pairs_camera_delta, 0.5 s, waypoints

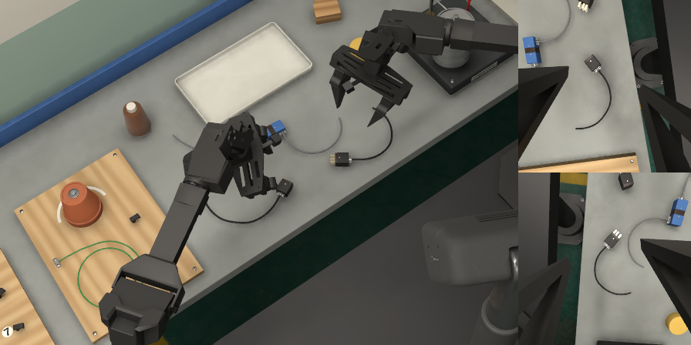R 181 -115 1610, -19 65 73, -81 -53 26, 66. L 19 -6 1591, 41 27 87, 16 92 -36, 66. Camera 1540, -10 -50 -86

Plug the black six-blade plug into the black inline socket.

R: position x=-2 y=+32 z=+75 rotation rx=-4.9 ry=+15.6 rz=+31.6 | L: position x=+6 y=+4 z=+67 rotation rx=-3.4 ry=-6.4 rz=-32.5
